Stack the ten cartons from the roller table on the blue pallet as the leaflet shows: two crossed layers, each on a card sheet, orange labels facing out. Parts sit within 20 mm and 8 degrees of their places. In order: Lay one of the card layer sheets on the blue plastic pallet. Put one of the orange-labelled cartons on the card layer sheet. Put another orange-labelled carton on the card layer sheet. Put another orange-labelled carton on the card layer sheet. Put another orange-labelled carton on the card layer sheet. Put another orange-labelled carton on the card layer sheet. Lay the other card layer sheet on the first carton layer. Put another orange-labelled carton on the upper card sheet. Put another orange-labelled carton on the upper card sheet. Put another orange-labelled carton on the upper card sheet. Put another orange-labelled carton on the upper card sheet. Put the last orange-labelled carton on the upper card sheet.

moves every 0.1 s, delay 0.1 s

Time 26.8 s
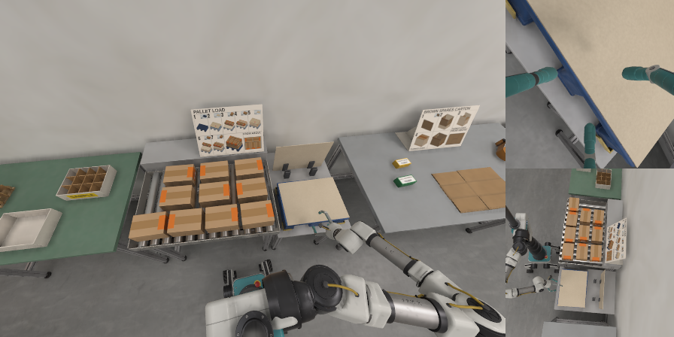C557 R597769332494584554581472552089t500449700i544525699m456525700e640654233 E488557

hold
R490491505499500501500t500497500i503501500m497501500
R480483513498498502500t500492500i507504500m493504500
R466472523498497502500t500487500i512507500m488507500e503503523
R455465530497495502500t500484500i514508500m486508500e504506532
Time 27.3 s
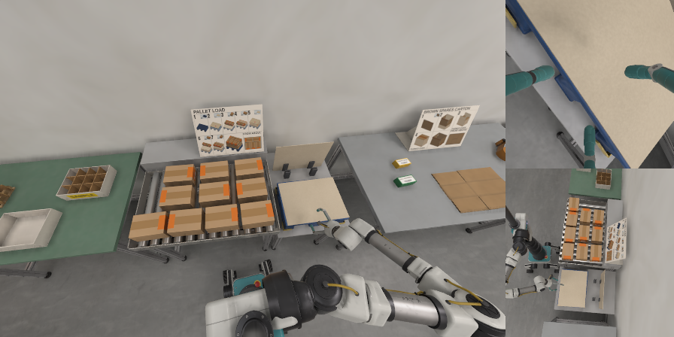C557 R592764336492585553580474554106t500440700i551530700m448530700e641653237 E488557

R447459533497495503500t500484500i515509500m486509500
R444457533496494503500t500484500i514508500m486508500
R441456530496494503500t500486500i512507500m487507500
R439456527497494503500
R438456522497494503500
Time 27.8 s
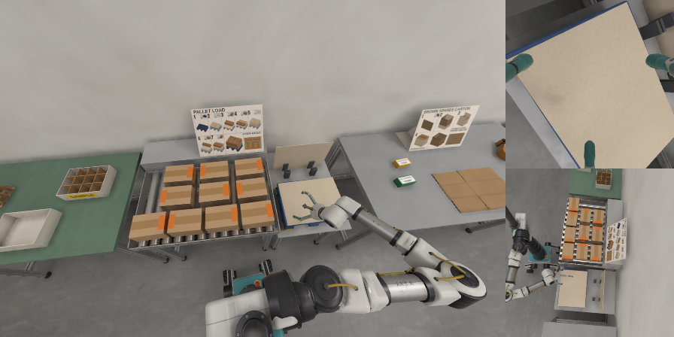C557 R567746349484587547576481562156t500415700i573542700m427542700e641656258 E488557

R436458519496494503500
R432464517496494503500
R429471515496494503500
R426479512496493503500
R424484510496493503500e466495571
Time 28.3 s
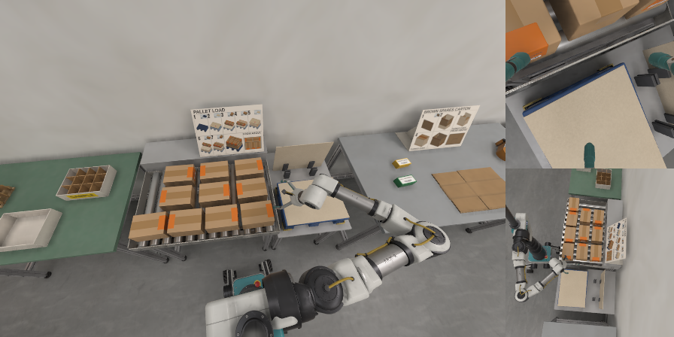C557 R537732356476589539571488569157t500415700i573542700m426542700e633657289 E488557

R423488509495493503500
R423490509496493503500
R423493507495493503500
R422495506496493503500
R422497506496494503500e445500550
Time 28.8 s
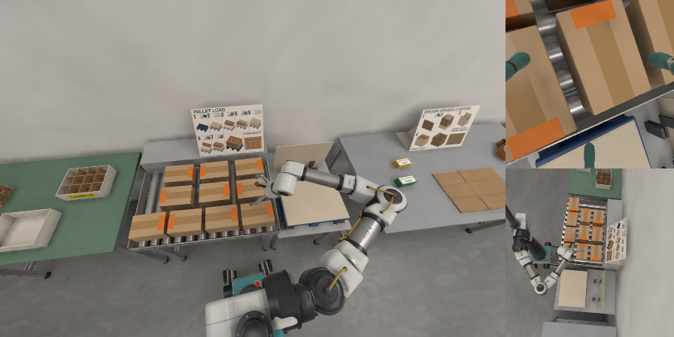C557 R502728359469590529563497577157t500415700i573542700m426542700e611655320 E488557

R422498505496494503500e441500545
R422497504495494503500e441501539
R422497504495493503500e439504534
R422497503495493503500
R422498503496493503500
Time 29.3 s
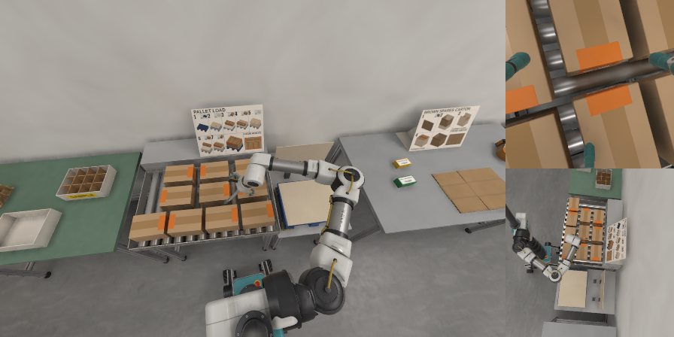C557 R468728361463591518555505583157t500415700i573542700m426542700e582656338 E488557

R422498502496493503500
R422498502496494503500
R421497501496494502500
R421497501496494502500
R421498500496493502500
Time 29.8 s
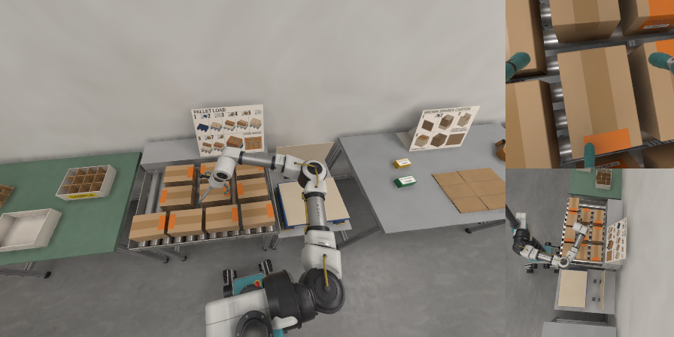C557 R433727361460591508547513588157t500415700i573542700m426542700e550659345 E488557

R422498501496493503500
R425498501496494503500
R430498501496495502500
R443499500497496502500
R459498499498497502500
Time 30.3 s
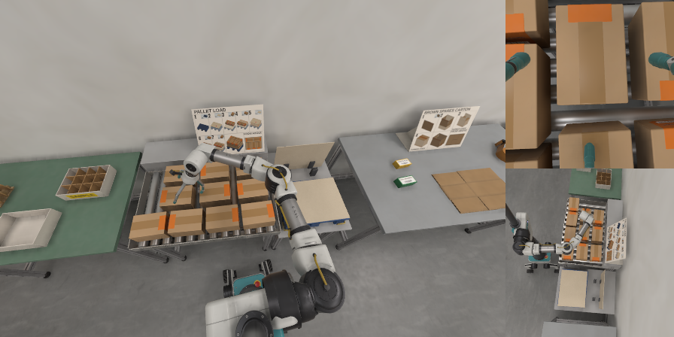C557 R402727361457590496538521590157t500415700i573542700m426542700e519663340 E488557

R478499499
hold
hold
hold
hold
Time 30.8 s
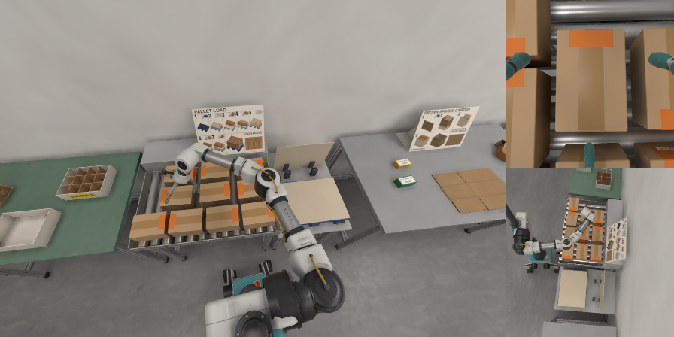C557 R397727361456590495536522590157t500415700i573542700m426542700e514664338 E488557

R499499499
R499505500
R498515500500500501500
R498528500
R499538500
R499541500
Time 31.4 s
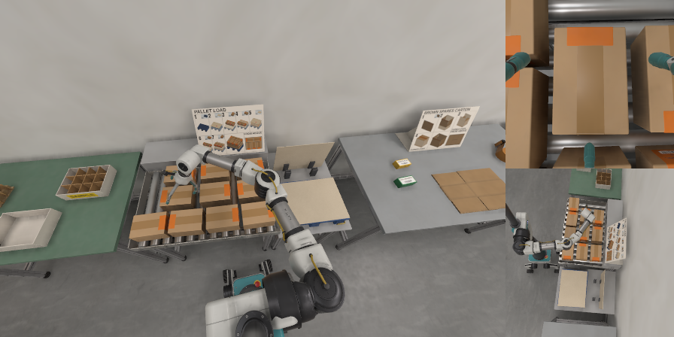C557 R396733362455589495536523590157t500415700i573542700m426542700e513669338 E488557

R500540499
R499534499t500504500i496498500m503499500
R500527498
R500518499t500504499i496498499m502499499
R500509499t500504499m502499499
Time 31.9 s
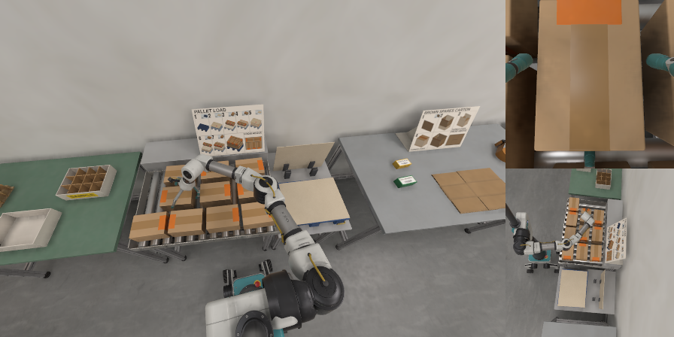C557 R396749362455589495536523590150t500419700i570540700m429541700e513677336 E488557

Ri499499500m503498500
Rt500506501i493496501m507496501
Rt500515502i479488502m519489502
Rt500505500i496498500m502499499
Rt500509501i490493501m510494501
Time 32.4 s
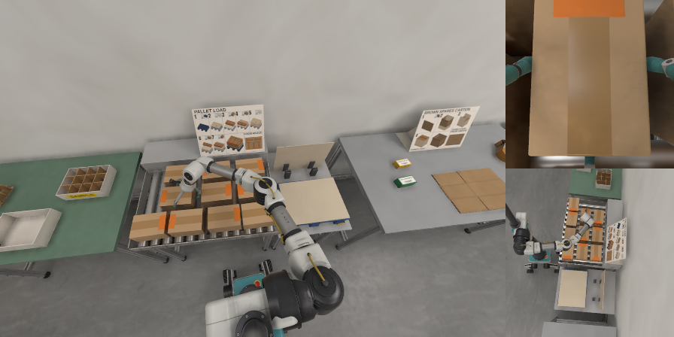C557 R396751362455589495536523590135t500425700i563537700m436537700e512677336 E488557

Rt500524501i471482501m528483501
Rt500538500i453472497m547473498
Rt500539499i452471496m548472497
R499494499
R500484499500500501500i454470495
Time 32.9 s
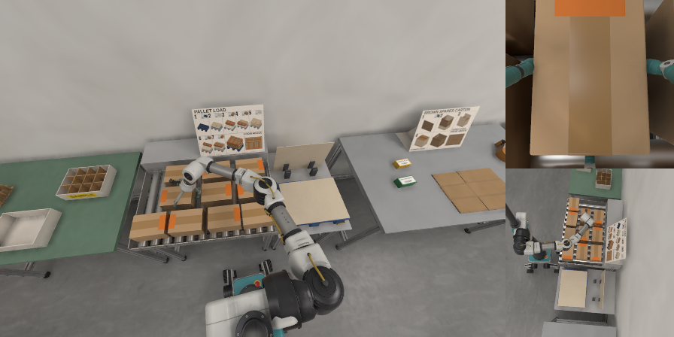C557 R396751362456590496536522591131t500429699i561537700m437536700e512677336 E488557

R500475499i454469495
R500469498i454468495m547472496
R500473498
R499482498
hold
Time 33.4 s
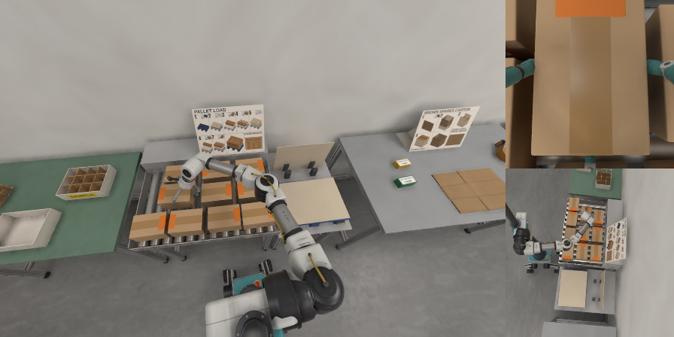C557 R396741362455589496536522591130t500429699i561537700m438537700e514672337 E488557

hold
Ri454468495m548473496
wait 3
R500497498500500501500
hold
Ri454467495
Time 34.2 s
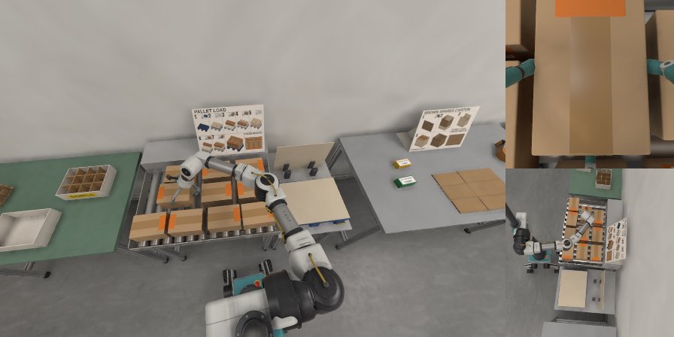C557 R396740361455589495536523591130t500429699i561537700m438537700e514672337 E488557

hold
hold
R505486499
R511474499500502500500
R522458500500504500500
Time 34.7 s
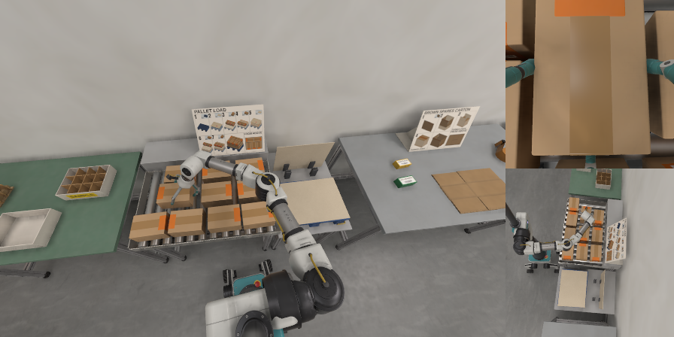C557 R398737361455589496536523590130t500429699i562537700m438537700e516670338 E488557

R534454500500507500500
R549460502500509501500e552475516
R562474503500512501500
R571487504499514500500
R574493503499514500500
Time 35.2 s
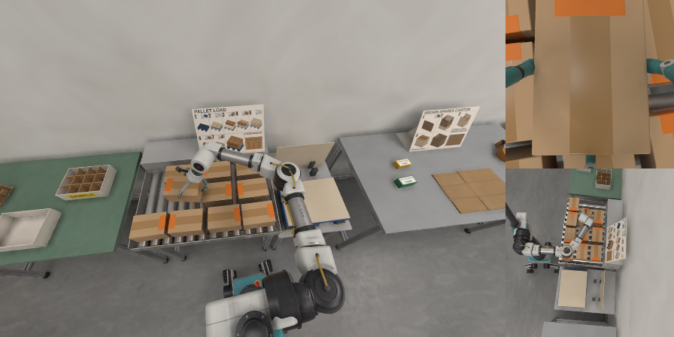C557 R416723363454589502548522585130t500429699i562537700m439537700e534661343 E488557

R574496503499514500500
R574498503500514500500
R574499504500514500500
R573498504499514499500m546472496
R573498503499515499500
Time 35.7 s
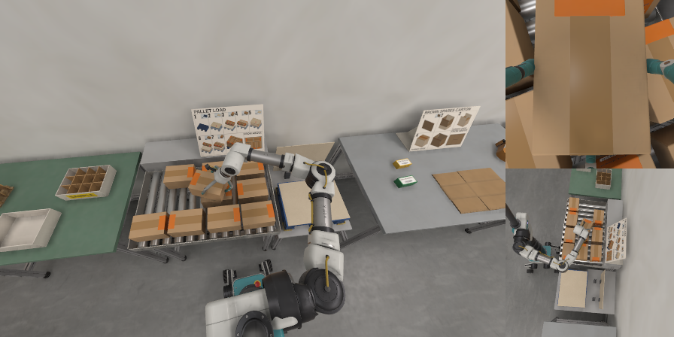C557 R449722366455589512565523572130t500429699i562537700m439537700e566658343 E488557

R573497503499515499500e565494476
R573498503500515500500e562495472
R573497504500514500500e560496468
R573498504500514500500e558499464
R573498504500514500500e557499460
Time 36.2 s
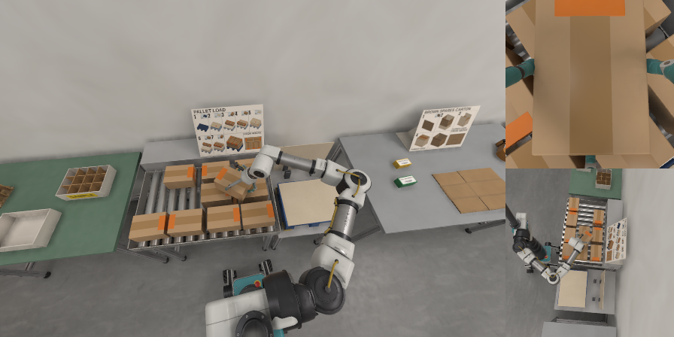C557 R485723370460589522581523554130t500429699i562537700m438537700e599656329 E488557

R573498503500514500500
R573497503500515500500
R573497503500515499500
R572497504500515499500
R572498504500514500500
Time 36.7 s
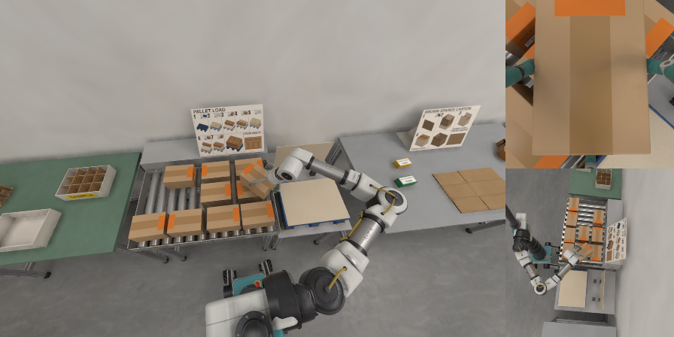C557 R518722373466589531591523534130t500429699i562537700m438537700e620656309 E488557

R572498504500514500500
R571499503500514500500
R569500503500514500500
R568508504500514500500
R567517504500514499500
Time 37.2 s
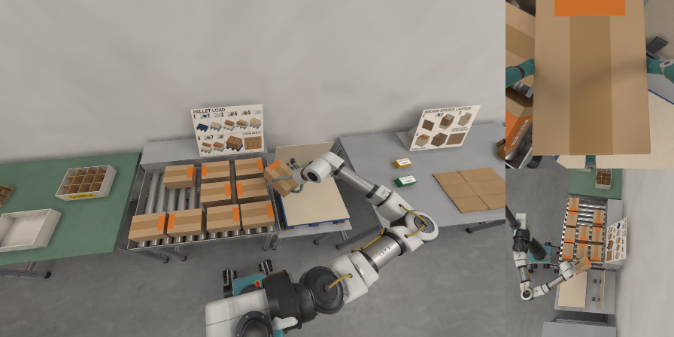C557 R549723376473589537596524513130t500429699i562537700m438537700e633657288 E488557

R566525504501514499500
R565528504501514499500
R566528504501514499500
R566528503501513500500
R566529503500513500500
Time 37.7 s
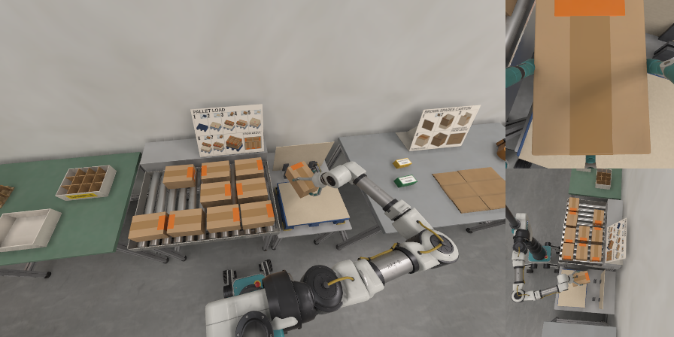C557 R580736379482589542597523493130t500429699i562537700m439537700e638656274 E488557

R566529503500513500500
R565528504501514500500
R565528504501513499500i455467495
R563527503501513499500
R557526503501512499500
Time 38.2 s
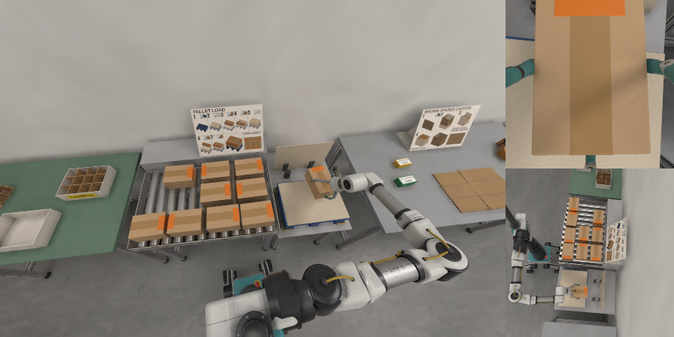C557 R610751382491589544594523474130t500429699i562537700m439537700e639656268 E488557

R543526502501509500500
R527526501501506500500
R513523499
R504518499t500527501i465475499m534478500
R500509499t500509501i488492501m512493501
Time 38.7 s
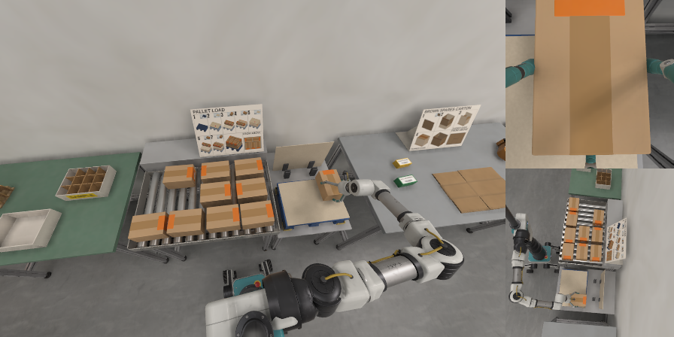C557 R622763383494589545591523465130t500429699i562537700m438537700e638657271 E488557

R498502499t500499500i501500500m500501500
Rt500499500i501501500m499501500
Rt500499500i501500500
Rt500499500i501500500m499500500
Rt500494500i504501500m496502500
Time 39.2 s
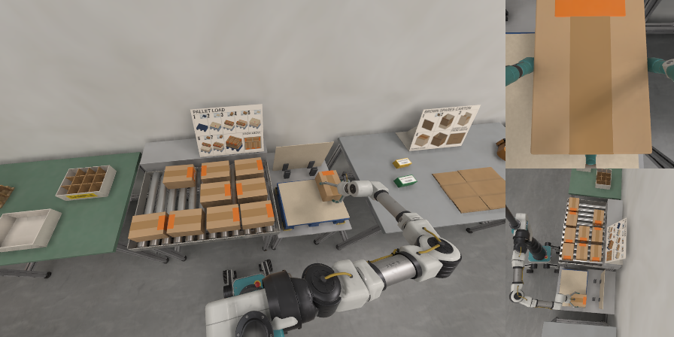C557 R623764383495589545591523465137t500425699i565539700m436539700e638658271 E488557

Rt500490500i509503500m491504500
Rt500492500m493503500
Rt500498500i502501499m498500499
hold
Ri499499500
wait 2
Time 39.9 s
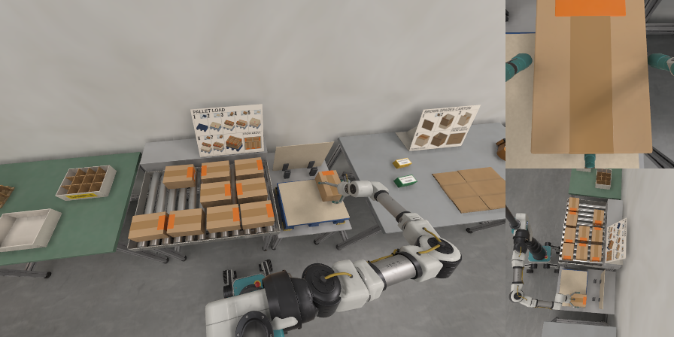C557 R623764383495589545591523465152t500417699i572541700m429541699e639658271 E488557

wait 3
R498498499
hold
hold
R498484499t500498500i502502500m497502500
R498469499
R497451498m498501500
R493442498500498499500
R481444497499493499500
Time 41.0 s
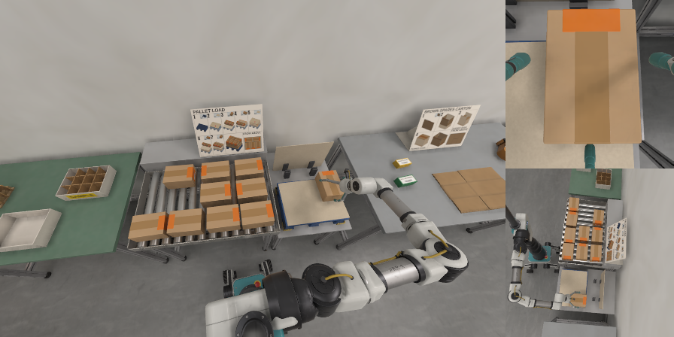C557 R622750383495589546591523466157t500415699i574543700m426543699e639655267 E488557

R467454497499487499500
R449469496499479500500
R436480496499474500500
R428487495499471500500
R425489495499471499500
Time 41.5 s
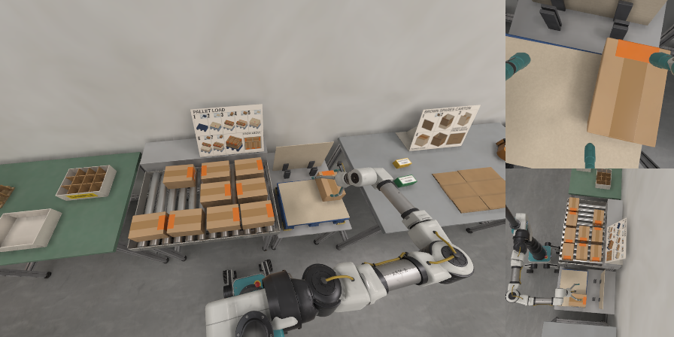C557 R599736382482590541598522495157t500415699i574543700m426543699e639655268 E488557

R425489495499470499500
R424489495499470499500
R424490495499470500500
R424490496499470500500
R424489496499470500500e484508542
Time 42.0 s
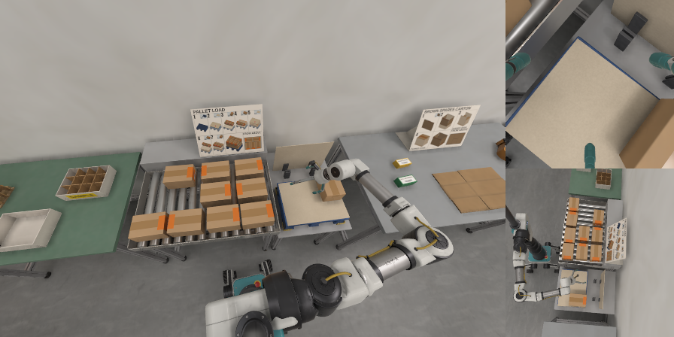C557 R565733379468590528590520538157t500415699i574543700m426543699e635659283 E488557

R424489496500470500500
R424489496500470499500
R424490495499470499500
R424490496499470499500
R425490496499471500500e460506552
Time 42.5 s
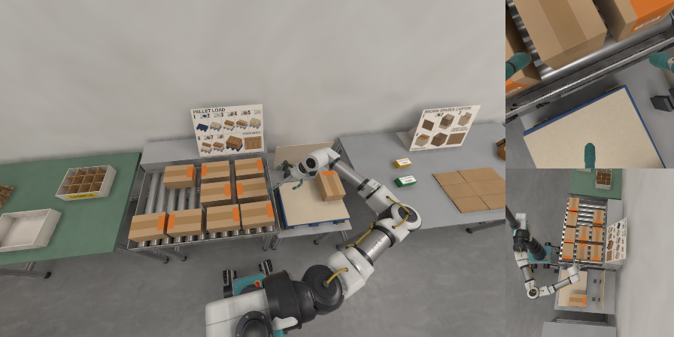C557 R532728376460591510563520575157t500415699i574543700m426543699e623662305 E488557

R430490496500473500500
R440491496500477500500
R454493497500482499500
R468494498500488500500
R482496498500493500500
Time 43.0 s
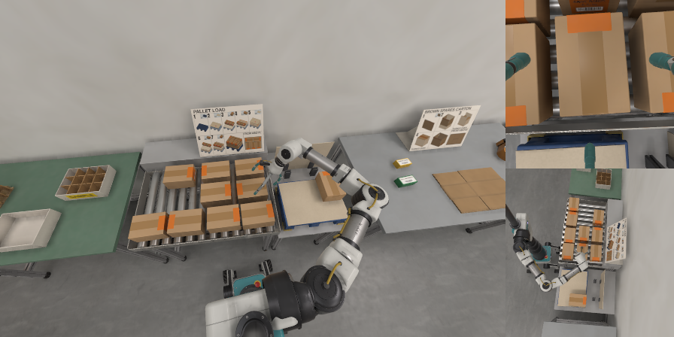C557 R507725373460591495535520591157t500415699i574543700m426543699e607663322 E488557

hold
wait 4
R500499499
hold
hold
hold
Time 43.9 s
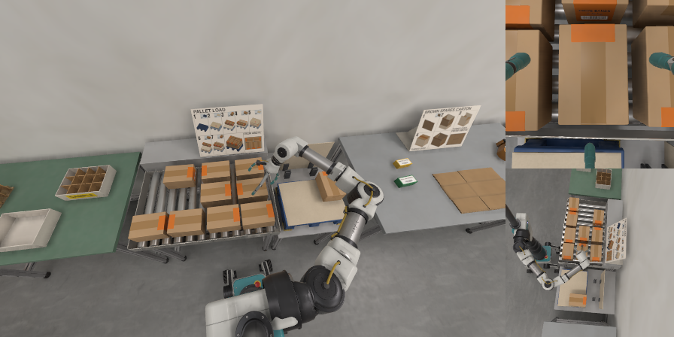C557 R506725373460591494533521592157t500415699i574543700m426543699e606664323 E488557

R499510501
R499522503
R499535503
R500541502
R500541500
R499538499t500504500i498498500m503498500e499513498
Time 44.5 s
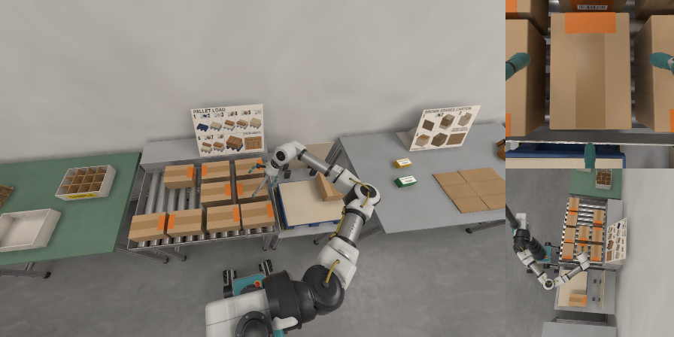C557 R506736375460591494533521592157t500415699i574543700m426543699e605668324 E488557

R499531499t500506500i496497500m505497500
R499522498t500506500i496497500m505497500
R499513498t500502500i499500500m502499500
Rt500507501i493496501m508495501
Rt500500501i498499500m501499500
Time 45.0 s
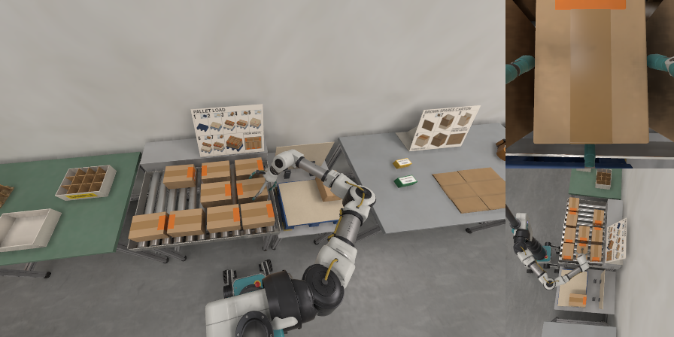C557 R506749375460591494533521592145t500422699i570540700m432540699e604673323 E488557

Rt500502500m502499500
Rt500499500m504498500
Rt500498500m510494500
Rt500498500m510494500
Rm501499500
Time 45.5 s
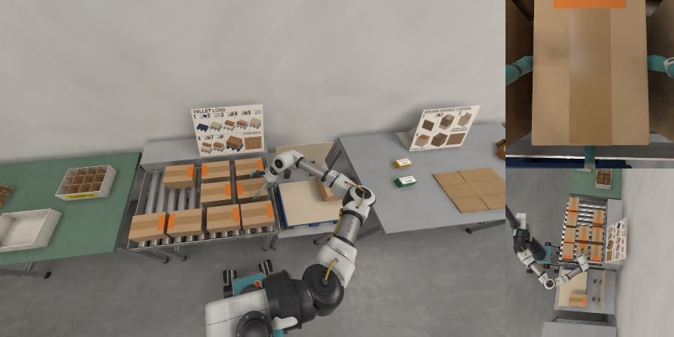C557 R506750375460591494533521592135t500422700i567539700m442533700e604673323 E488557

Rt500515501i481489502m514492501
Rt500501500i498499500m502499500
Rt500501500i498498500m502499500
Rt500516501i479487501m520488499
Rt500532500i460476499m538478495
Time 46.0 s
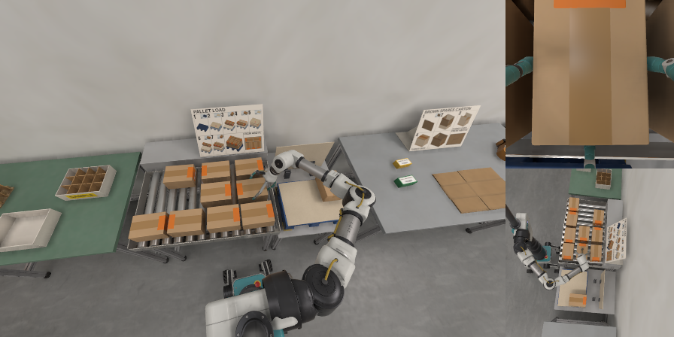C557 R506750375460591494533520592129t500425700i565538700m446531700e604673323 E488557

R499497499t500539499i451471496m546473491
R499488499
R499479499i452470496
R499470499t500534499m545474491
R499469498i453468495
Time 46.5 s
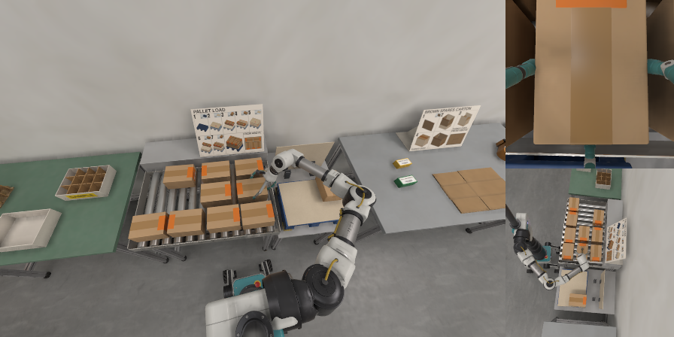C557 R506746375460592494533520592122t500430700i562538700m449530699e604671323 E488557

R500478498
R500488499
hold
R499497499
hold
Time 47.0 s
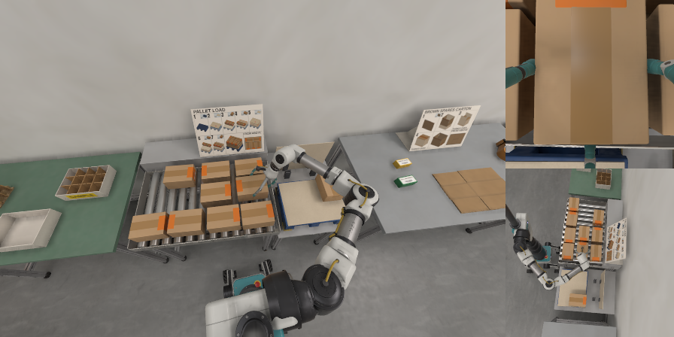C557 R506740375460592494533520592121t500430699i562538700m449530699e604669323 E488557

hold
Ri454468496
R502492499500501501500
R506481498500503501500
R514467498500508501500
R523456497500513501500
R535456497500520500500
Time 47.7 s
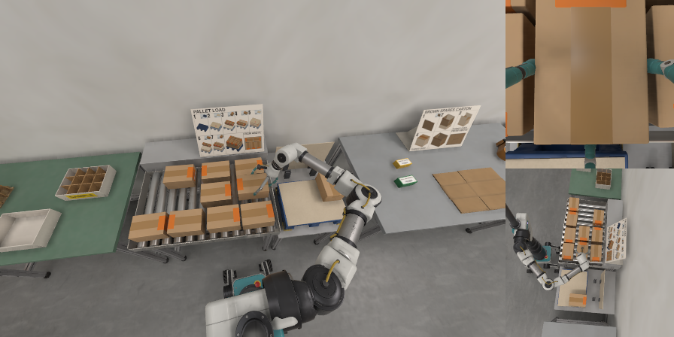C557 R508735375460591496537521591121t500430699i562537700m449530699e607667322 E488557

R547465496500527500500
R556478496500532500500
R560489496500534501500i454468496m545475492e540489451
R559498497500534501500e535490452
R555507497499532500500
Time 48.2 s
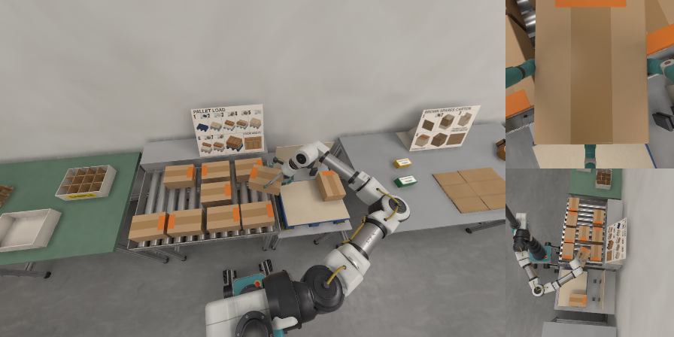C557 R531722376462591514573520565121t500430699i562537700m450530700e625659302 E488557

R553518496499531500500
R554529497500532500500
R556537497500533500500
R558541497500534500500
R557542497500534500500
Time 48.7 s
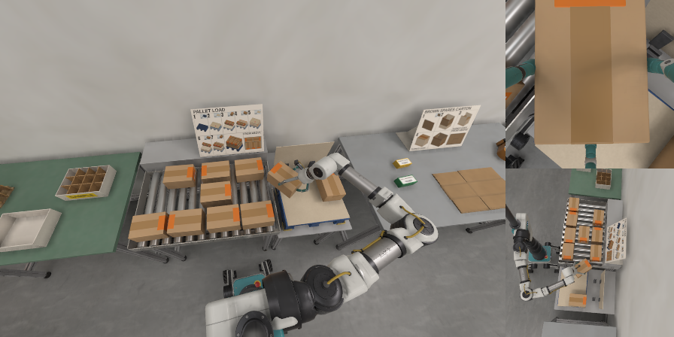C557 R557734376473592530596521521121t500430699i563537700m450531700e634659286 E488557

R557542497500534500500
R553539497501531500500
R547534498501528499500
R537531498501521499500
R527529499500515499500
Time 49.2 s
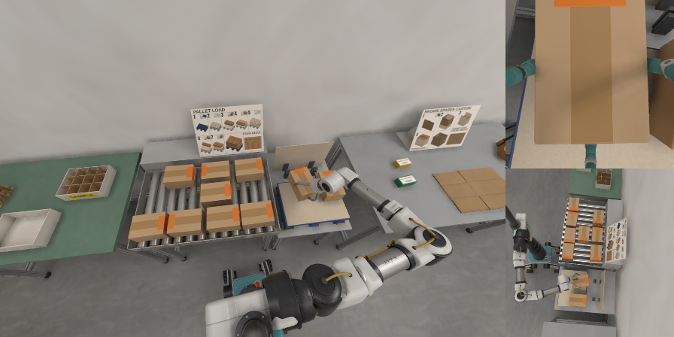C557 R582752377491592539594521474121t500430699i563537700m450531700e637659278 E488557

R517526499500508500500
R509521499t501535500m544473492
R503515499501501499500t500518501i476484501m522486498
R500506499t500500499i500500501m500501500
Rt500499500i501500500m500501500
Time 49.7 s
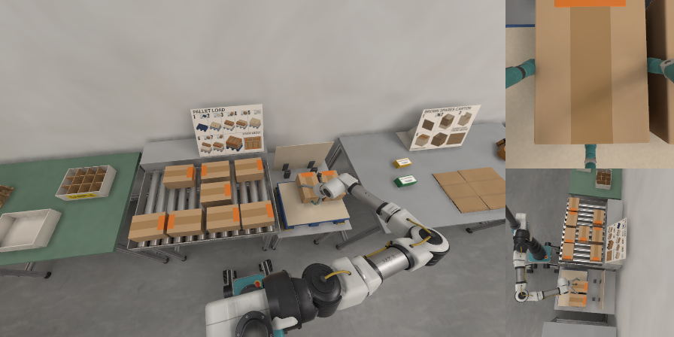C557 R588763377495592539591520465122t500430700i563537700m449531700e636660279 E488557

Rt500499500i501500500m499501500
Rt500499501i501500500m499500500
Rt500499500i501500500m499501500
Rt500493500i507503500m489506500
Rt500491500i508504500m485508500
Rt500494500i505502500
